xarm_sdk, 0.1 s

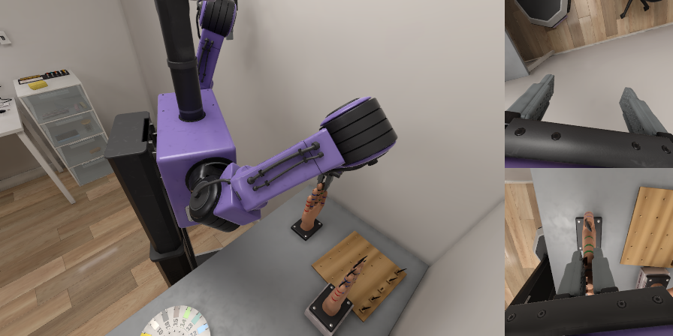R 456 -81 230, 0 0 -100, 57 -82 0, 15. L 250 500 598, 0 0 -100, 0 100 0, 94. Base. Camera 45 -566 816, 22 72 -66, 96 -28 1
right.set_servo_cartesian([455.5, -80.6, 229.6, 180.0, 0.2, 34.7])
right.set_gripper_position(140)
left.set_servo_cartesian([250.1, 499.8, 597.7, 180.0, 0.0, 180.0])
left.set_gripper_position(850)
base.move(0.0, 0.0, 0.0)

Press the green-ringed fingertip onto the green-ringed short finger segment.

right.set_servo_cartesian([455.3, -80.5, 231.5, 179.9, 0.1, 34.8])
right.set_gripper_position(248)
left.set_servo_cartesian([249.7, 499.8, 597.5, 180.0, 0.0, 180.0])
base.move(0.1, 0.0, 0.0)
